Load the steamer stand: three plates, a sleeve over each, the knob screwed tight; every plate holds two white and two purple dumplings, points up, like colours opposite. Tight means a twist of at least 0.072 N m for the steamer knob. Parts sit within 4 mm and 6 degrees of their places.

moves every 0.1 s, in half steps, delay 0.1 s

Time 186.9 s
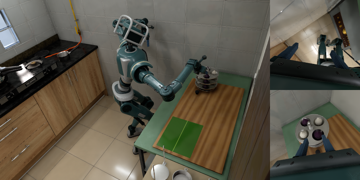C538 R607737583552571548567501426047e527716505 L500724714499600500529500404110e434679747

R456580479500496500500
R459588489500498500500
R469590499500504500500
R489586511500512500500
R503578518500518500500
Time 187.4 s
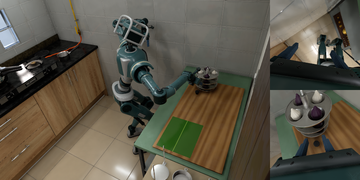C538 R598758580553571547566501425047e517716500 L500724714499600500529500404110e434679747

R505562514500514500500
R502542506500506500500
R501520502
R502506499500502500500
hold
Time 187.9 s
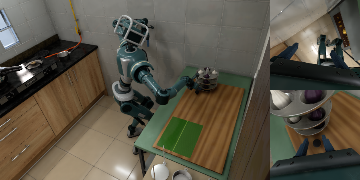C538 R599770582557571542559501419047e521718502 L500724714499600500529500404110e434679747

hold
R500510500
R500524500
R500538500
R500546500
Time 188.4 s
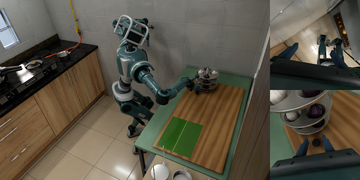C538 R599775582557571542559501419047e522719502 L500724714499600500529501404110e434679747

R498540501
R498526501
R500512500
hold
hold
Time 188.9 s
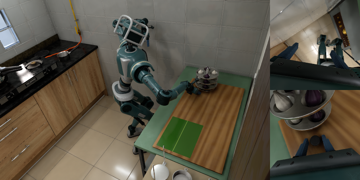C538 R599782583557571542559501419047e523721503 L500724714499600500529501404110e434679747

R500500500500500500496
hold
R502500499500500500496
R502500499500500500496
R500498500500500500496
R498498501500500500496
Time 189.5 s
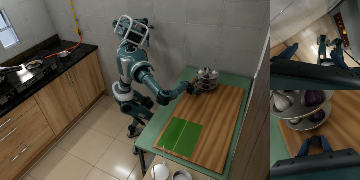C538 R599782582557571542559501419036e523721503 L500724714499600500529501404110e434679747

R500500500500500500496
R500500500500500500496
hold
R500500500500500500496
R500500500500500500496
R500500500500500500505
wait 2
R500486500
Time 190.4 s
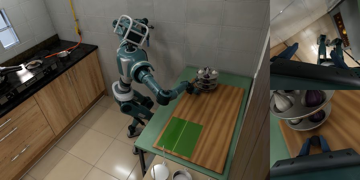C538 R599781583557571542559501419033e523721503 L500724714499600500529501404110e434679747

R498468497
R488444491498502501500
R481424485500504500500
R469422476500506500500
R460430470501508502500e444478480
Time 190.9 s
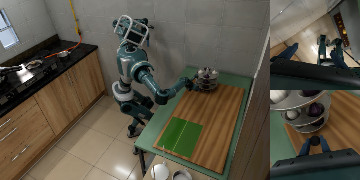C538 R596767580558571541557501418033e515715500 L500724714499600500529500404110e434679747

R469438479500510500500e459488486
R485442494500512500500e486498495
R508438517500514500500
R525434536500516500500
R538434546500516500500
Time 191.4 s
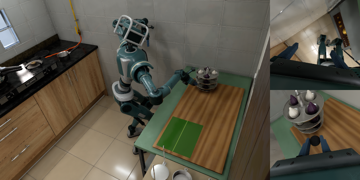C538 R592750579562571534547501412033e517715500 L500724714499600500529501404110e434679747

R547434552500516500500
R553436555500518500500
R551438557500518500500e596488565 Le498500501
R549444551499520498500
R547454545499520498500
